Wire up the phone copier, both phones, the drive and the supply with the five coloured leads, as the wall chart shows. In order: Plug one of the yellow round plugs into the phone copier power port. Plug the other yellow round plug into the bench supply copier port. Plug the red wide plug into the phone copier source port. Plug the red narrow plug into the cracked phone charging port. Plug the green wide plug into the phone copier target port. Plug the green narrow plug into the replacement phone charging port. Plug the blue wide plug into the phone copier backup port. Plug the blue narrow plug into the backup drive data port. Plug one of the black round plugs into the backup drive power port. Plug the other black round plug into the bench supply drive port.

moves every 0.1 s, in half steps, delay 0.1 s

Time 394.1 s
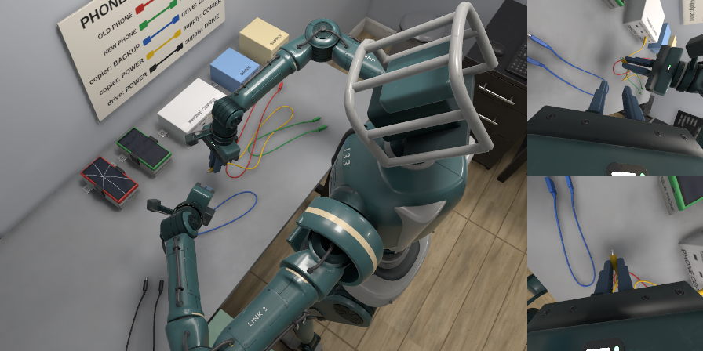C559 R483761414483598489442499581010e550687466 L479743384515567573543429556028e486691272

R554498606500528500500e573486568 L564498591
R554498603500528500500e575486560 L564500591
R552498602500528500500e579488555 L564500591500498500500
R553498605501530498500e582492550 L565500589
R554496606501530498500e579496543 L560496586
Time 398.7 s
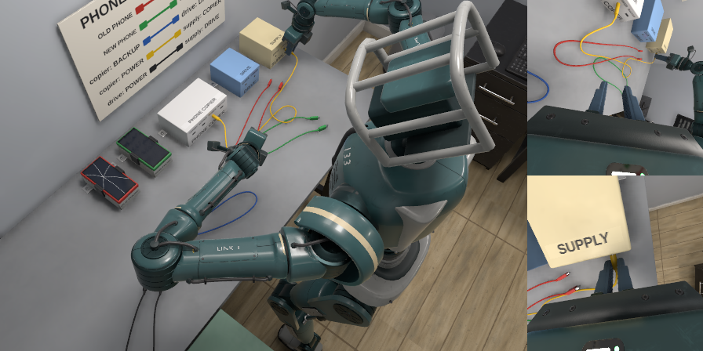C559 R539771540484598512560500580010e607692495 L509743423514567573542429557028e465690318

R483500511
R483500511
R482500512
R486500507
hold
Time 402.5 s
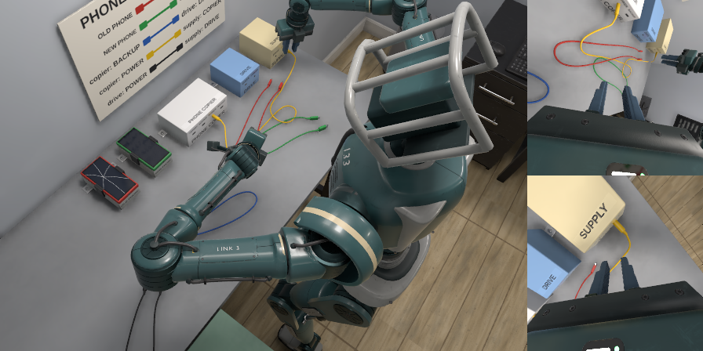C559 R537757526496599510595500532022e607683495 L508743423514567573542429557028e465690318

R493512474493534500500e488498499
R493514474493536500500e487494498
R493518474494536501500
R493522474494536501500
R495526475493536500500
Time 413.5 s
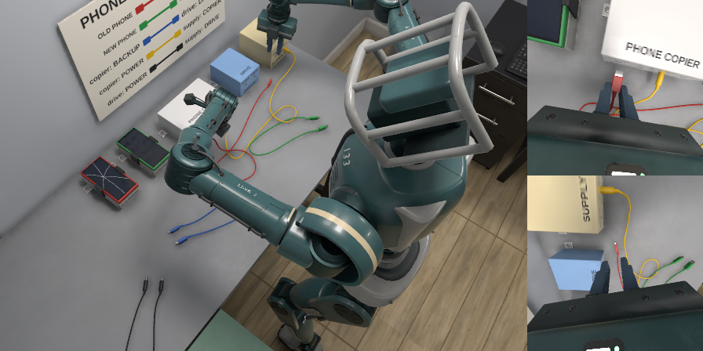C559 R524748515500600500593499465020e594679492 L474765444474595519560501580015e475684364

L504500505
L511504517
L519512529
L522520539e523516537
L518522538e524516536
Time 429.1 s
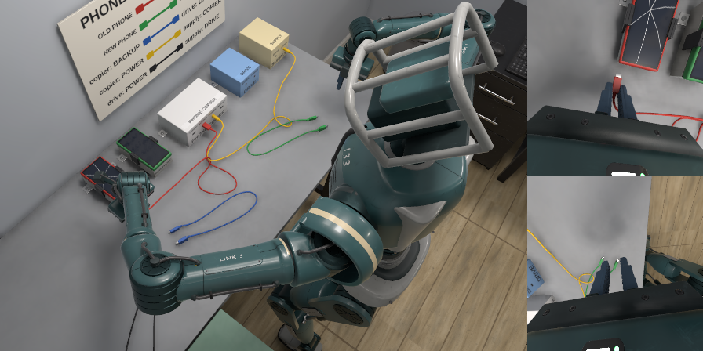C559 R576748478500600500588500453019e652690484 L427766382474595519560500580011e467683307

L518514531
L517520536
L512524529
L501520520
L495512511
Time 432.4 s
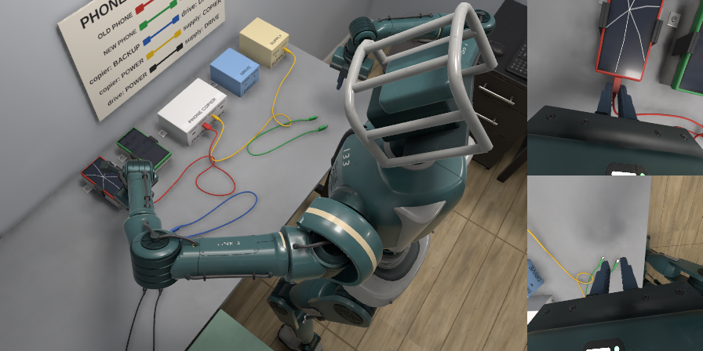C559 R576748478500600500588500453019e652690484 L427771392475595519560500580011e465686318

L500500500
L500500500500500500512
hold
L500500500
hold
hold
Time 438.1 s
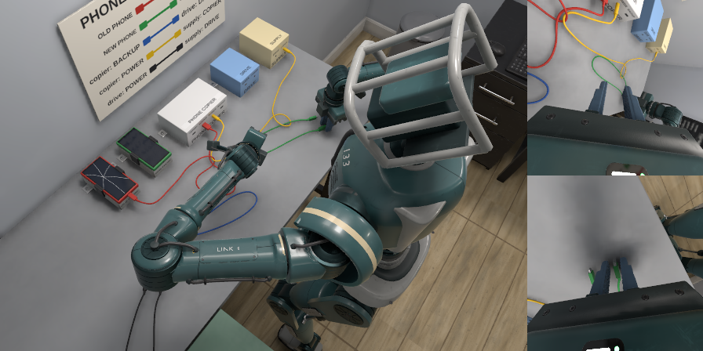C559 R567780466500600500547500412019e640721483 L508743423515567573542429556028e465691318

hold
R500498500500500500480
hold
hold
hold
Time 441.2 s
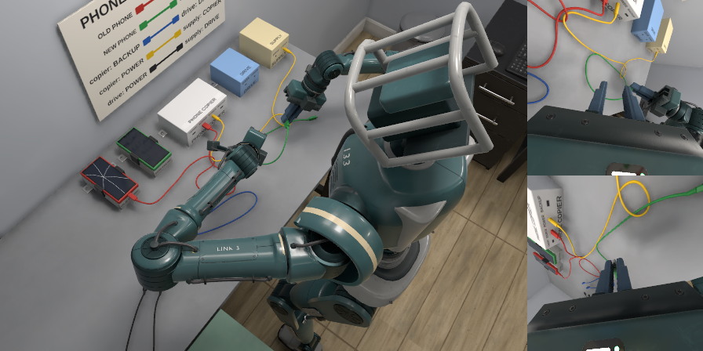C559 R531757452455586478586549514007e626725486 L508743423515567573542429556028e465691318

R458492479497466515500
R458492479497466515500
R460494481497466515500
R460492481499466516500
R461492479499466516500 L503504507
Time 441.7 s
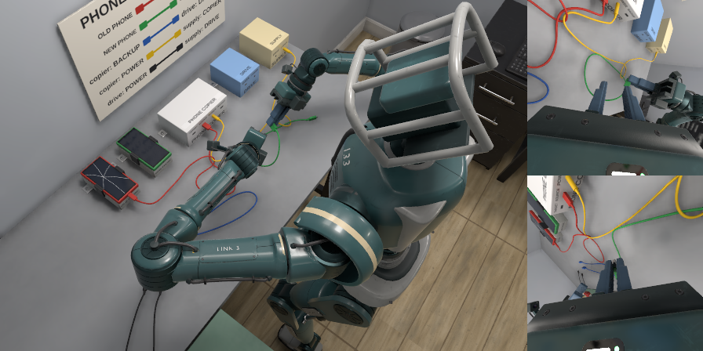C559 R520755446452579461570561538007e618729485 L508743423514567573542429556028e465691318

R461492479497466515500 L508510517
R462492482497466515500 L513516531
R465492481497468515500 L517520540
R474494485499476512500 L516518534
R482498491500484507500 L511512524
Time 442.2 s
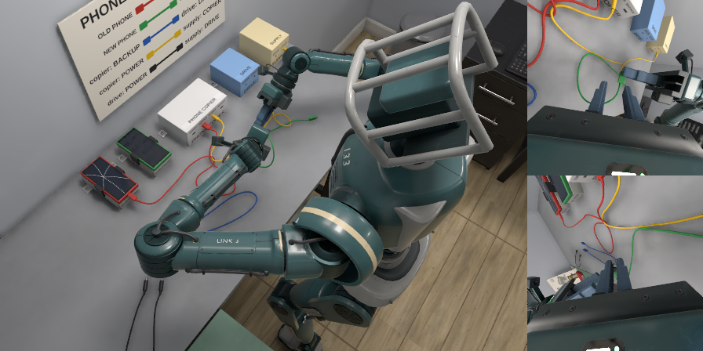C559 R510753441456571446546570554007e606732483 L511746430515567573542429556028e464694326

L505506511
hold
R500500500 L500500500499500502500
Le499490504
hold
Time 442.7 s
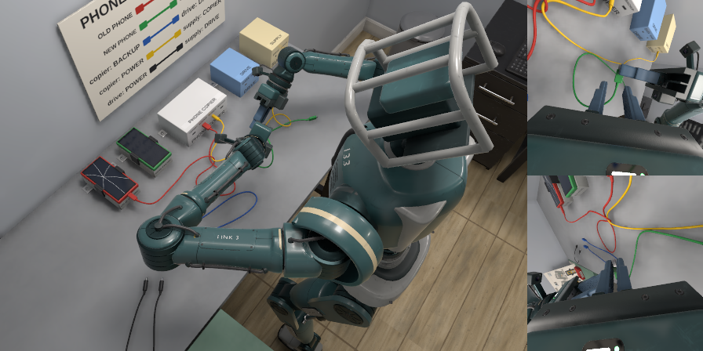C559 R508753440457571444542571557007e603733482 L512748432514567573543430557028e464696329

hold
L502504508
L502510518502502501500
L503516528502502504500
L506520531
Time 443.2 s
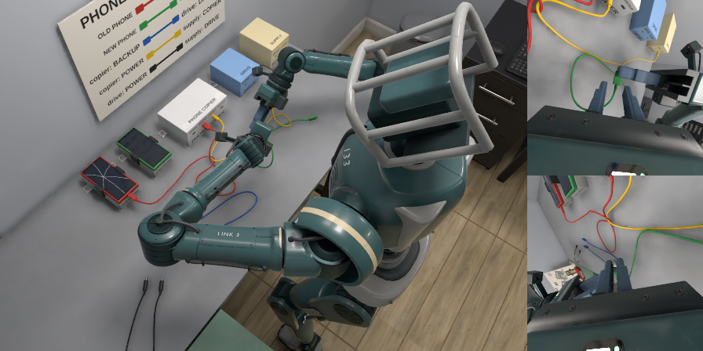C559 R508753440457571444542571557007e603733482 L513749435514567573544430556028e465696332

L504518527502502501500
L502514518
L502508508
L502502504
hold
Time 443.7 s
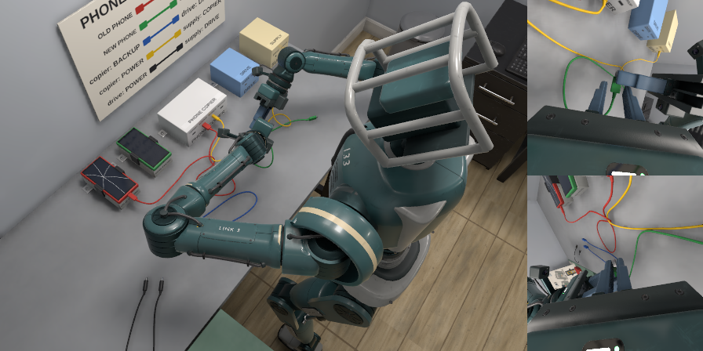C559 R508753440457571444542571557007e603733482 L514753440515566573545429555028e466699337

L500498500500500500472
hold
hold
hold
hold
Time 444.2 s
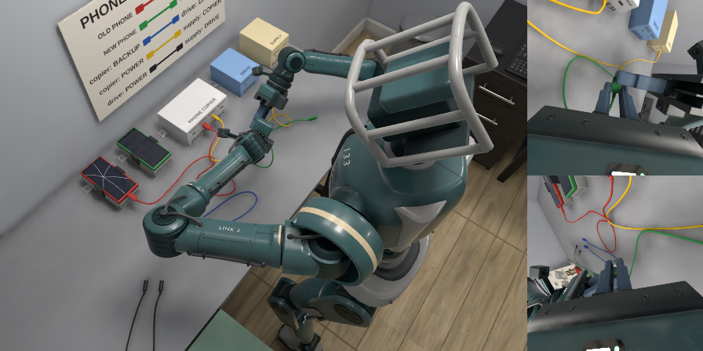C559 R508753440457571444542571557007e603733482 L514752440514566573545430555015e466699337

L500500500
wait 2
R500500500500498500513
hold
R500500500500500500500
hold
R504494505
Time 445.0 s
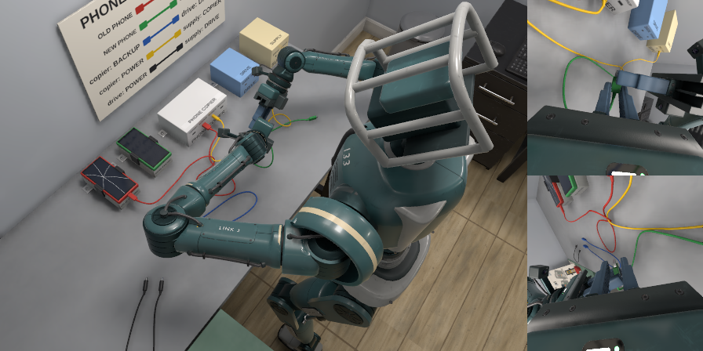C559 R508753440458571443542571557020e603733482 L514752440515566573545429555015e466699337

R509482516
R518472531501502498500
R532466546502508494500
R542468552502516489500 L493502500496500502500
R549484549506524484500 L482504498492500504500
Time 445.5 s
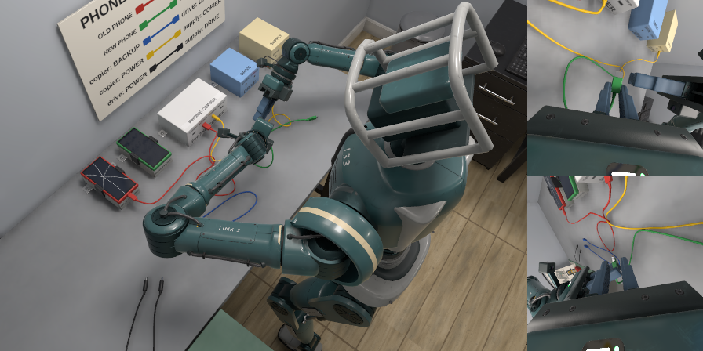C559 R512748446457572445545570556020e607730485 L514752440515566573545429555015e466699337

R550498543507528478500 L466508494486500510500e499462509
R553504540508530477500 L443512488477498513500e498444513
R553504540507530478500e528482504 L428514486471498519500e502436518
R554506541507532478500e547468509 L423518485468500519500e503442521
R554506541507532478500e547458509 L422520487468500519500
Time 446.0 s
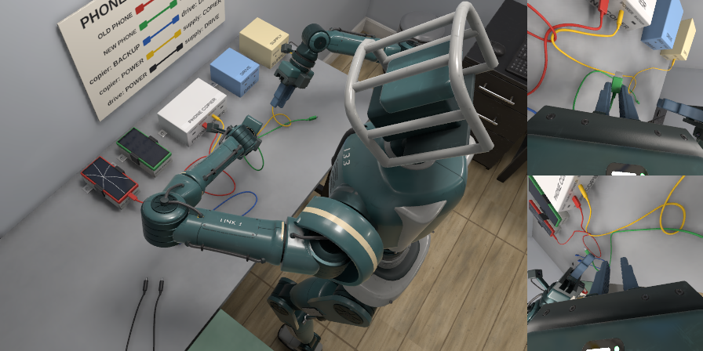C559 R525746458459582461569556546020e619722488 L502755438506578562551444565015e465688340

R554502541507532478500 L420520490467498521500
R555506539507530478500 L420522490467498521500
R554506541508530477500 L421524493468498522500
R555504539508530477500 L422524494470500523500
R557504541507530478500 L424526495470500523500
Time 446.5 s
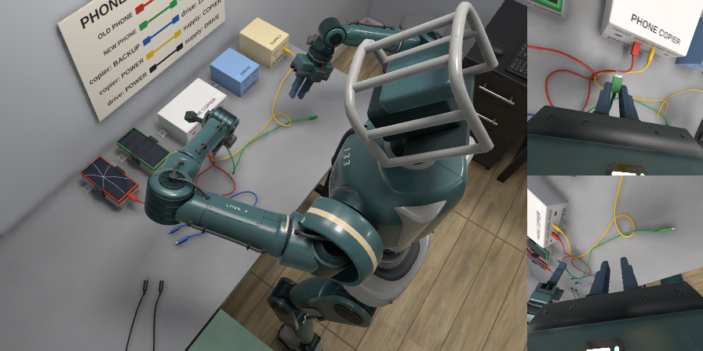C559 R540747469468592477589538526020e631713489 L481761435489592537558475578015e468681347

R557504541507530478500 L435520497475498519500
R557504541508532477500 L455516499483498515500e512500532
R557502538508532477500 L474508499492500509500e508496520
R557502538507530478500
R557504538507530478500 L498500499499500502500
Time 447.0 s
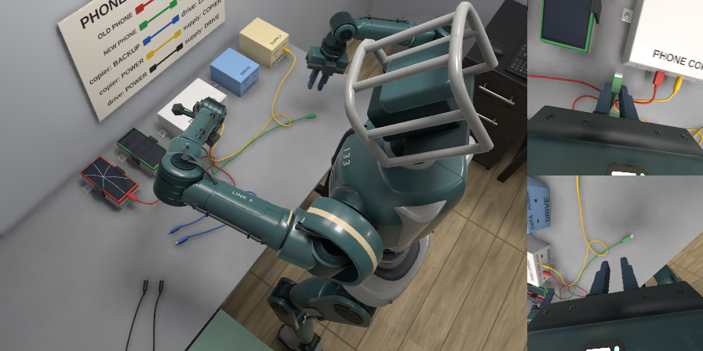C559 R555748479483598491598517501020e639706488 L467765435475595519560499580015e471681356

R557504538507530478500
R548502532506526480500
R535500523504518486500
R520500513503510492500
hold
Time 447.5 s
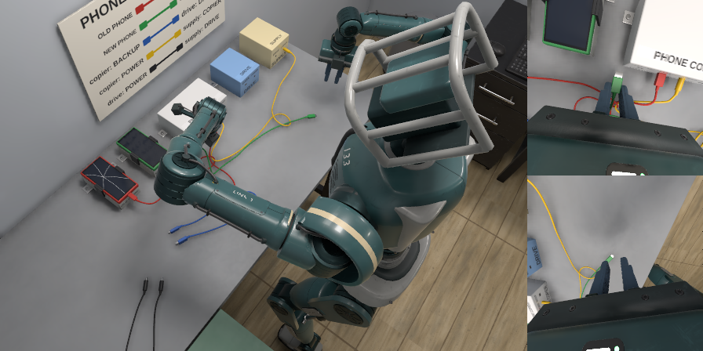C559 R568748488499600499598501478020e644701487 L466765435474595519560500580015e471681357

hold
hold
hold
L507504512
L515508524
L522514536
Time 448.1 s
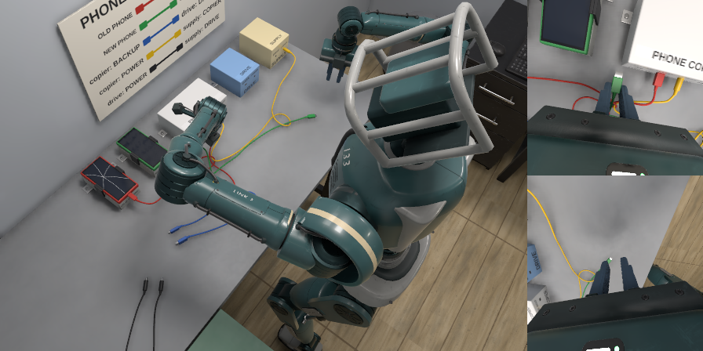C559 R569748488500600500597500476020e644701487 L468766436474595519560500580015e471681357

L521520541
L512524532
L503522521
L497514512
L494504508
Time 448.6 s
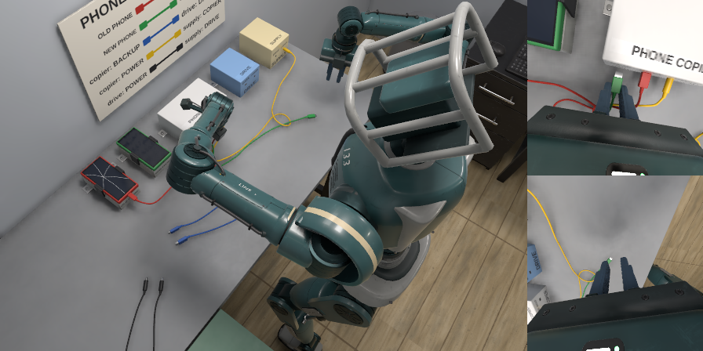C559 R569748488500600500597500476020e644701487 L471771444474595519560500580015e475686366

L494500506
L492500504
L492500504
L491500506
L488500507
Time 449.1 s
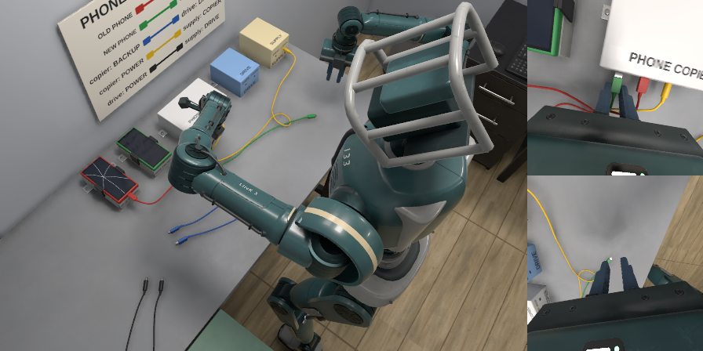C559 R569748488500600500597500476020e644701487 L469771446474595519560500580015e476688367

L486500507
L483502511
L482502512
L481502511
L483502511
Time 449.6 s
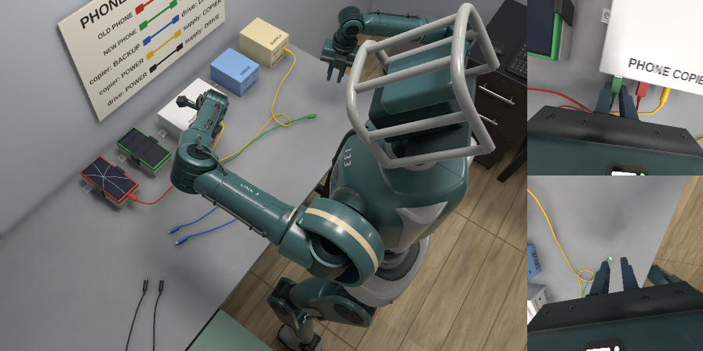C559 R569748488500600500597500476020e644701487 L468771447475595519560500580015e476689367

hold
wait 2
L489500505
L493500503e501494503
L497500501e500492500
L501500498e500492500
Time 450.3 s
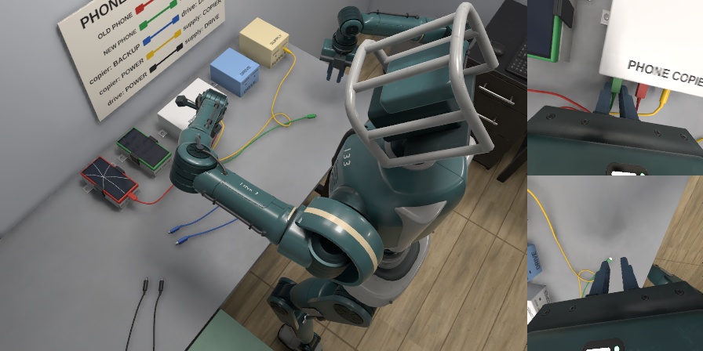C559 R569748488500600500597500476020e644701487 L468771447475595519560500580015e476688367

hold
hold
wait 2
L500500500500498500512
hold
hold
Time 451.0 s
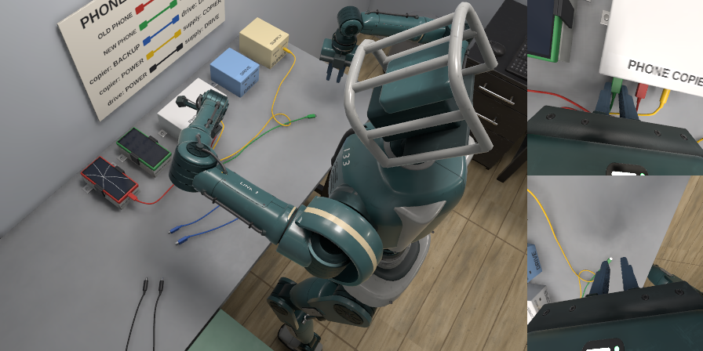C559 R569748488500600500597500476020e644701487 L468771447474595519559500580018e476687367

hold
hold
hold
L505486496
L509470489
L513450466502502497500
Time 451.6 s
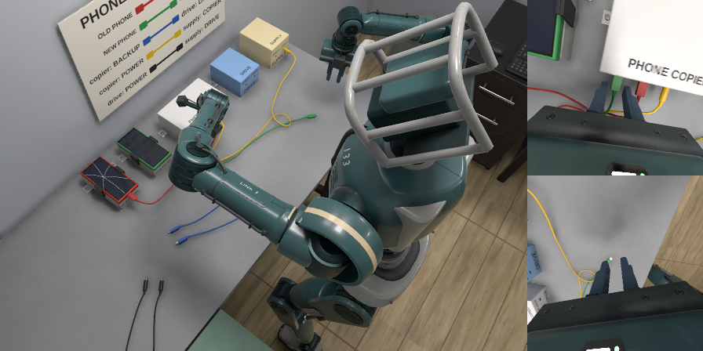C559 R569748488500600500597500476020e644701487 L468769446474595519559500581027e476687367

L514442440503502492500
L508448416505502489500
L502462403504500486500e467464391
L500470396506500484500
L499472393507502483500
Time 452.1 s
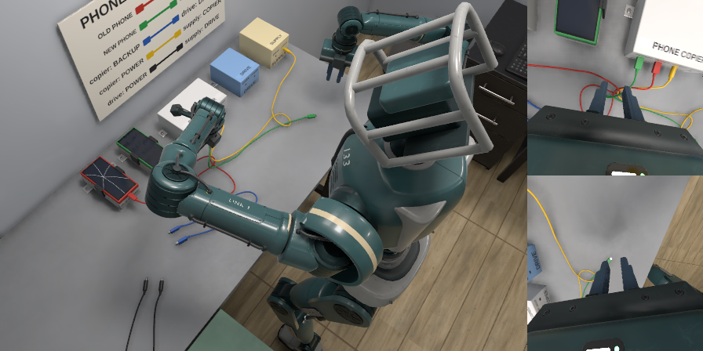C559 R569748488500600500597500476020e644701487 L470757427482596523560492580027e469677348

L499472393507502483500
L498472395506502484500
L498472395506502484500e511500375
L498472395506502484500
L500472396506502484500
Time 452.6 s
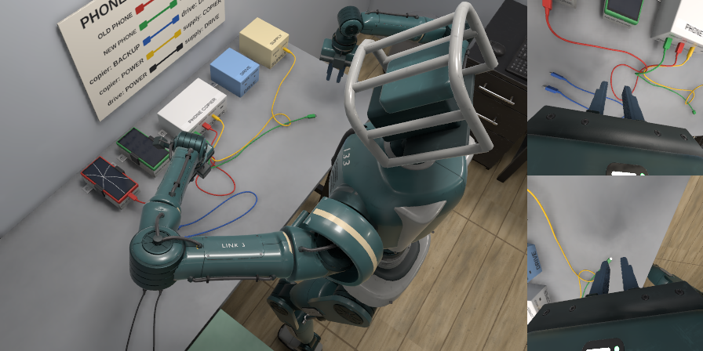C559 R569748488500600500597500476020e644701487 L469750400496596529559479578027e467676315

L500474403506502484500
L498480427503500488500
L498488453501500491500
L498494477
L500498493
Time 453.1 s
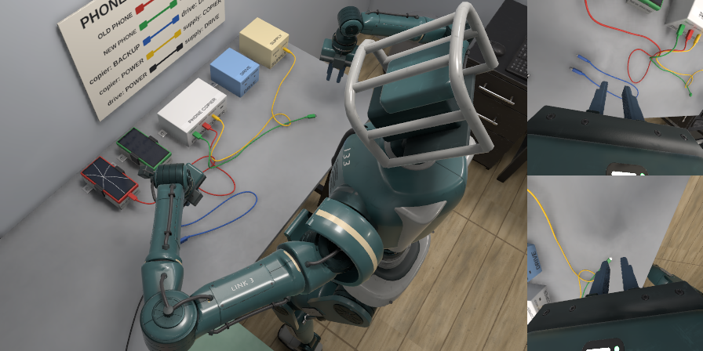C559 R569748488500600500597500476020e644701487 L468744381506594532557470577027e474680289

L501500498
L500502500500500500500
B500501500
B500505500
B500512500
B500520500
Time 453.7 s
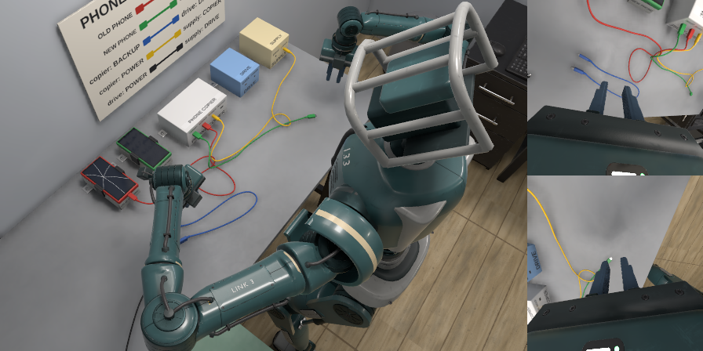C559 R569748488500600500597500476020e643701486 L468744380506594532557470577027e474680288

B500526500
B500531500
B500532500
B500531500
B500526500
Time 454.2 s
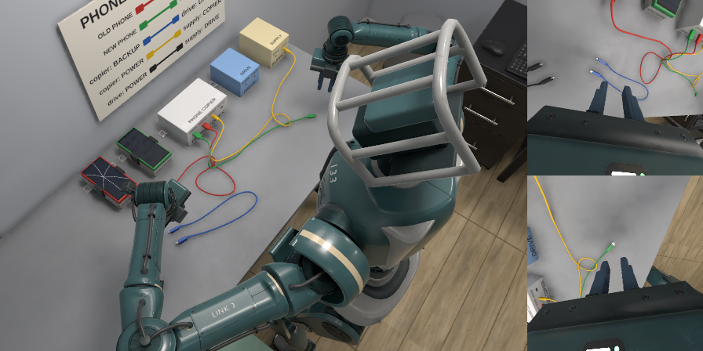C559 R561748477500600500597500476020e635701476 L460744369506594532557470577027e466680277

B500520500
B500511500
hold
hold
R501504503500504500503 B500500500
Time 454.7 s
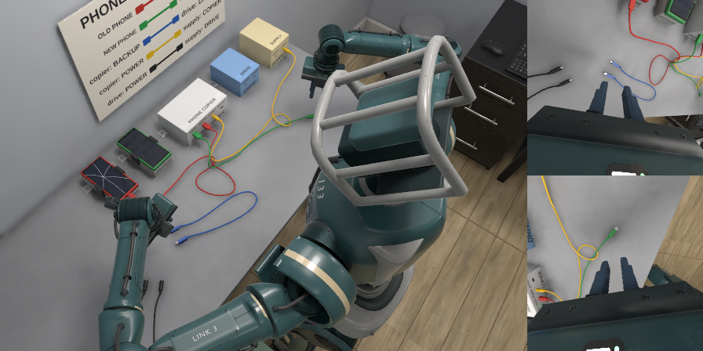C559 R555748469500600500597500476020e630701468 L454744361506594532557470577027e461680270

R501508503501512498500
R499516504502520497500
R500522507504528498500
R501526510504534498500
R501526510504536498500
